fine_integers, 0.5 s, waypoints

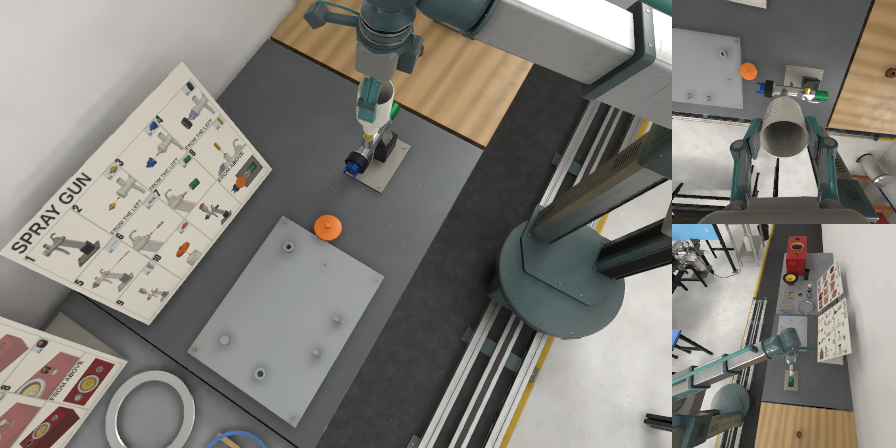R 294 -676 325, 0 0 -100, -99 -14 0, 53. Base. Camera 653 -533 856, -27 -16 -95, -51 86 0
29419,-67576,32461,23720,-20535,-26,5274,0,0,0

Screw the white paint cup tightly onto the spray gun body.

29429,-67620,31933,23704,-20543,-25,4301,18,-1,-1
